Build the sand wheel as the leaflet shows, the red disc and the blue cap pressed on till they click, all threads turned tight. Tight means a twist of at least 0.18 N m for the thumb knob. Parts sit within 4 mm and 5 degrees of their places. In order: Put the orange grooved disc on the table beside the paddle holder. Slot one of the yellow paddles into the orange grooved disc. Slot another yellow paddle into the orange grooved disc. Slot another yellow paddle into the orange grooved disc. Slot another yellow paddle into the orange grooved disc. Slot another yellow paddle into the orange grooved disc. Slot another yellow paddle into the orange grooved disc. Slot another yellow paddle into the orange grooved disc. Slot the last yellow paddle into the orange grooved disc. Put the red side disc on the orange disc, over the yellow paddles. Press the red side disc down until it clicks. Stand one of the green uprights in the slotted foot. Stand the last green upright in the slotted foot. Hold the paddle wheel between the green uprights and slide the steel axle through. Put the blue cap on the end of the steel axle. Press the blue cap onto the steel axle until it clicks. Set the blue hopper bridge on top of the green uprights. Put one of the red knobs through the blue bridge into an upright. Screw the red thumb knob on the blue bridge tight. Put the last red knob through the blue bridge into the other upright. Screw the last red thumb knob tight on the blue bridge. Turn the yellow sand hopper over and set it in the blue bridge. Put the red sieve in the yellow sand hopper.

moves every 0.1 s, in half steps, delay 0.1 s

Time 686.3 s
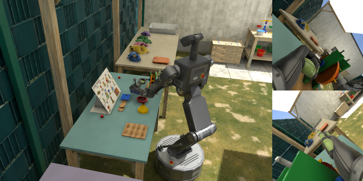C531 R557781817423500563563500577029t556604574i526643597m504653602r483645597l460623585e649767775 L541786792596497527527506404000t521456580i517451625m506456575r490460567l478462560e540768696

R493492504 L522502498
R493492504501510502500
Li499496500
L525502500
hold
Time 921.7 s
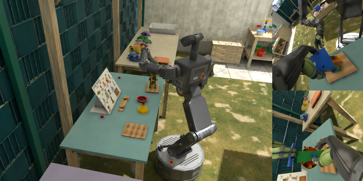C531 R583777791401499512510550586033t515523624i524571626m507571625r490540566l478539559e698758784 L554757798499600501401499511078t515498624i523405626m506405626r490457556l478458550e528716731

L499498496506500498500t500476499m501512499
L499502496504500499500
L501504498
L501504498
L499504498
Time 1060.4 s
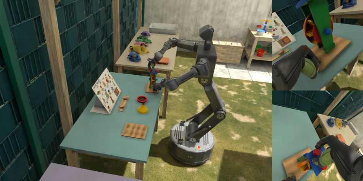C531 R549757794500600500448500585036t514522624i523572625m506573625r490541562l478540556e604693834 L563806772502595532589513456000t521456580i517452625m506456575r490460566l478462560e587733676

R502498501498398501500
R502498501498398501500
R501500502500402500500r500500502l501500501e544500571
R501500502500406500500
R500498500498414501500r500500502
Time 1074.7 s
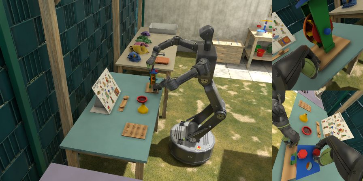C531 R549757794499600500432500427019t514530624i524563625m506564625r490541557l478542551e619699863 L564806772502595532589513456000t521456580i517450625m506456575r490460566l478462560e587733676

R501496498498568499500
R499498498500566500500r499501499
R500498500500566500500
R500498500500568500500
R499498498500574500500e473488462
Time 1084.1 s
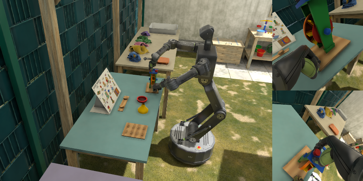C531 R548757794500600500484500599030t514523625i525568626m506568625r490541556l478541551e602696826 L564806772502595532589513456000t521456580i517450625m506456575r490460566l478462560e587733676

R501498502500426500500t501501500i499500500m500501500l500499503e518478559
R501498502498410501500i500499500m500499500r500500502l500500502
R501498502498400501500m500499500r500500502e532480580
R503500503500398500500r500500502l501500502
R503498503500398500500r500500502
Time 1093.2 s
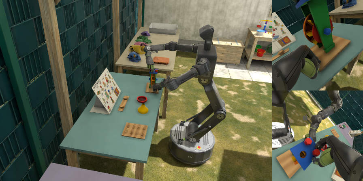C531 R548757794500600499534499406036t515521625i524573625m506572625r490540566l478539560e607710842 L564806772502595532589513456000t521456580i517450625m506456575r490460566l478462560e587733676

R501498504502480501500
hold
hold
R500500500500500500500t500503500i499497500m500497500
R500500500t500506500i499495500m500495500
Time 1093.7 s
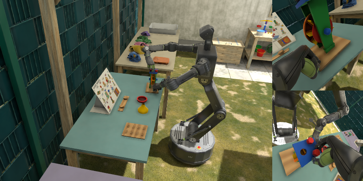C531 R548757794499600499546500411036t515521625i524573625m506572625r490540566l478539560e604709836 L564806772502595532589513456000t521456580i517450625m506456575r490460566l478462560e587733676

Ri500495500m500495500
Rt500505500i500495500m500495500
Rt500505500i500495500m500495500
Rt500505500i500495500m500495500
Rt500501500i500499500m500499500
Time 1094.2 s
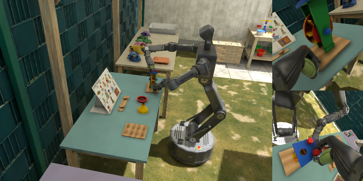C531 R548757794499600499546500411022t515528625i524565626m506565626r490540566l478539560e604709835 L564806772502595532589513456000t521456580i517450625m506456575r490460566l478462560e587733676

Rt501507498i499497499m500497498r500500499l501500499
Rt501514496i499494498m500494497r500500497l501500497
Rt502518494i499491497m500492496
Rm500492497r500500497l501500497
R500498500500506500500t501517495i499491498m500491497r500500497l501501497
R500498500500516500500
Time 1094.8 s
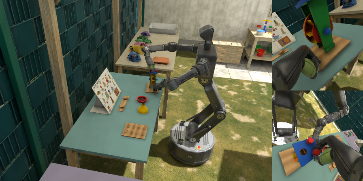C531 R548757794499600499546500411018t515530624i524564625m506564625r490540563l479539557e604709835 L564806772502595532589513456000t521456580i517450625m506456575r490460566l478462560e587733676

R502498501500530500500r500500497l500500498e516496543
R502498501500546500500t502517495r500501497l500500498
R501498502500556500500
R501498502500562500500
R501498502500566500500t504517495i498492497r500501498l500501498
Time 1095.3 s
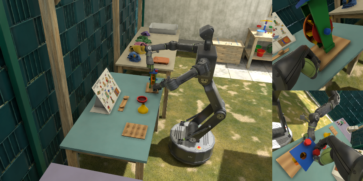C531 R548757794500600500515500401018t514530624i525564626m506564625r490541559l479540553e609709847 L564806772502595532589513456000t521456580i517450625m506456575r490460566l478462560e587733676

R502498499498566501500e536484557
R502498499498566501500
R500498500500568500500r499501499l500501499
R500498500500570500500
R502498499500570500500
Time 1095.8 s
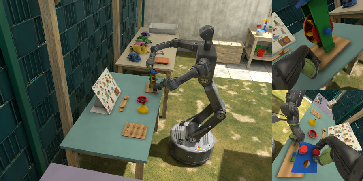C531 R548757794499600500454499411018t515530624i524564625m506563625r490542557l478541551e618705861 L564806772502595532589513456000t521456580i517450625m506456575r490460566l478462560e587733676

R501498498500568500500
R499498498498568501500
R499498498498566501500
R500498500499566498500e490480486
R500498500499568498500
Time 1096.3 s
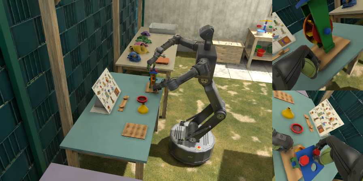C531 R549757794499600499411499455018t515530624i524564625m506563625r490542556l478541551e620696863 L564806772502595532589513456000t521456580i517450625m506456575r490460566l478462560e587733676

R499498498500570500500
R499498498500578500500e470492458
R499498498500586500500
R499498498500592500500e459496432
R499498498500596500500
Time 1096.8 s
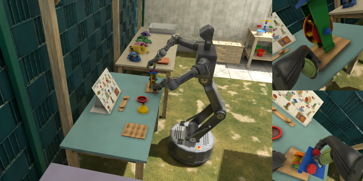C531 R549757794499600499403500523018t515530624i524564625m506563625r490542556l478541551e613694853 L564806772502595532589513456000t521456580i517450625m506456575r490460566l478462560e587733676

R499498498499594498500e462504421
R499498498499590498500 Li498487502
R500498500499586498500
R500498500499578498500t503516495m500493497r500501500
R502498499500562500500t501507498i499496499m500497499
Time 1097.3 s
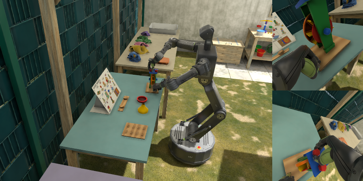C531 R548757794499600499454500589018t515530624i524564625m506563625r490542556l478541551e604697834 L564806772502595532589513456000t521456580i517450625m506456575r490460566l478462560e587733676

R502498499500542500500t500499500i500501500m500501500r500499500e492498463
R500498500500522500500t500497500i500503500m500503500r500499500
Rt501496500i500505500m500504500
R501500502499490498500t501493500i500508500m500508500r500499502l500499502e501488502
R501500502499474498500m500508500r500499506l501498505
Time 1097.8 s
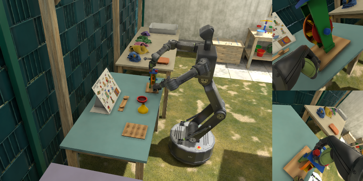C531 R548757794499600500486500599025t515527624i524567625m506567625r490542556l478541551e602698825 L564806772502595532589513456000t521456580i517450625m506456575r490460566l478462560e587733676

R501498502500450500500i500503500m500505500l500499504
R502500501500426500500t500499500m500501500 Li497487502
R503498503500410500500i499499500m500499500r500500502l501499503
R501498504498402501500r500500502
R501500504498398501500m500499500r500500502l501499503e540490587
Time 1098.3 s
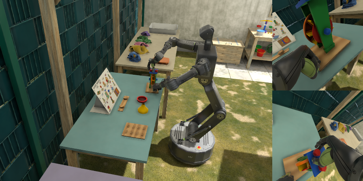C531 R548757794500600500437500578036t515521624i524572625m506573625r490541562l478540556e605693837 L564806772502595532589513456000t521456580i517450625m506456575r490460566l478462560e587733676

R502500501500396500500r500500502
R502498501500400500500r500500502
R501498502498404501500l500500501e542504563
R499500502498410501500
R498498501498418501500
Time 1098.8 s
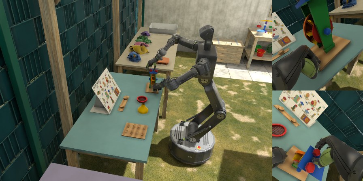C531 R549757794500600500400500494036t515521624i523572625m506572625r490541565l479539559e616693858 L564806772502595532589513456000t521456580i517450625m506456575r490460566l478462560e587733676

R498500501500426500500
R499498502500430500500
R498498501498430501500
R498500501498430501500e494560500
R499500502500428500500
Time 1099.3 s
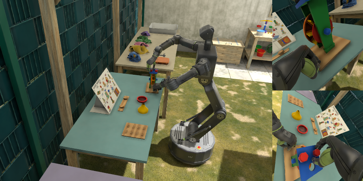C531 R549757794500600499428499431036t515521624i523572625m506572625r490541566l479539559e620698863 L564806772502595532589513456000t521456580i517450625m506456575r490460566l478462560e587733676

R501502502502422499500
R499498498501418502500
R499500498501416502500
R500500500500416500500
R500500500500422500500
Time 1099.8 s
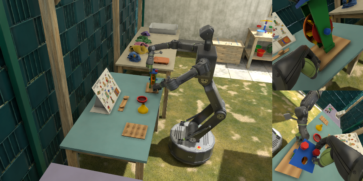C531 R548757795499600500492499400036t515521624i523572625m506572625r490541566l479539559e613709854 L564806772502595532589513456000t521456580i517450625m506456575r490460566l478462560e587733676

R500500500500432500500
R500498500502452499500
R500498500502470501500e485484459
R501500502501486502500
hold
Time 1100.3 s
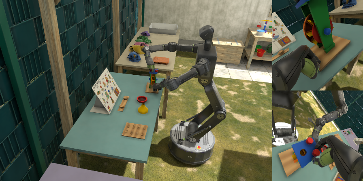C531 R548757794500600499545500411036t515521624i523572625m506572625r490541566l479539559e604709836 L564806772502595532589513456000t521456580i517450625m506456575r490460566l478462560e587733676

hold
hold
hold
hold
hold
Rt500504500i500497500m500496500
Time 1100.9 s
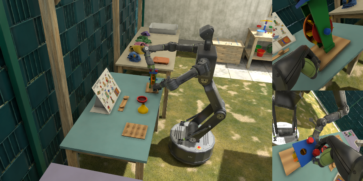C531 R548757794499600499546500411035t515521624i523572625m506572625r490541566l479539559e604708835 L564806772502595532589513456000t521456580i517450625m506456575r490460566l478462560e587733676

Rt500505500i500495500m500495500
Rt500505500m500495500
Rt500505500i500495500m500495500
Rt500504500i500495500m500495500
Rt500504500i500495500m500495500
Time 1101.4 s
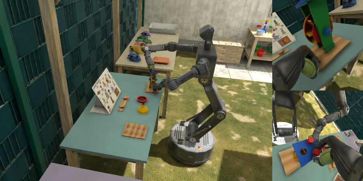C531 R548757794499600499546500411023t515527625i523566625m506566625r490541566l479539559e604708835 L564806772502595532589513456000t521456580i517450625m506456575r490460566l478462560e587733676

Rt500503499i500499499m500498499
Rt501517495i499493498m500493497r500500499l500501499
Rt503529489i498487495m499487494r500500497l501500497
Rt504534485i498483494m499484492l501501497
Rt503532486r500500497
Rt503532486i497483494m499483492r500500497l501501498
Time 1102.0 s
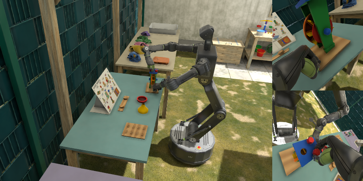C531 R548757794499600499546500411018t516531624i524563625m506564625r490541563l479539557e604708835 L564806772502595532589513456000t521456580i517450625m506456575r490460566l478462560e587733676

R502496499i497483494l500500498
R502496499500506500500r500500497l500500498
R500498500500516500500
R501498502500530500500r500501497l500501498
R501498502500544500500
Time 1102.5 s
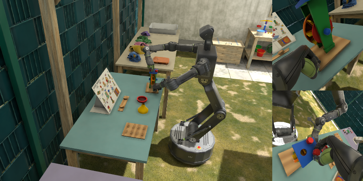C531 R548757794499600500539500408017t514531624i524563625m505564625r490541559l479540554e605708838 L564806772502595532589513456000t521456580i517450625m506456575r490460566l478462560e587733676

R501498502500556500500e530498565
R502496501498562501500r500501498l500501498
R502496499498564501500
R500496500500564500500e532484551
R500496500500566500500
